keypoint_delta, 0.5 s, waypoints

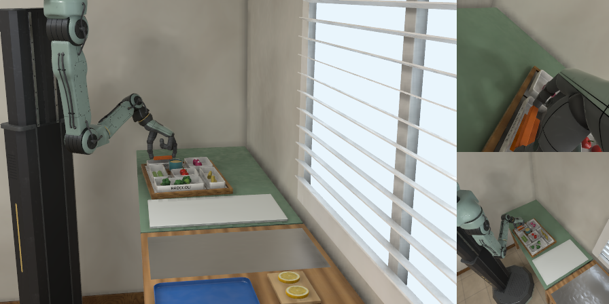R -281 673 2577, 0 100 0, 97 0 23, 50, tips 19 8 148, 20 103 150, 8 52 80, -14 50 71. Base. Camera 743, 0 25 97, 100 0 0

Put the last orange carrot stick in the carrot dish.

R501526498514500505486500498t500506500i500495500m500500500r500500500 B500500500
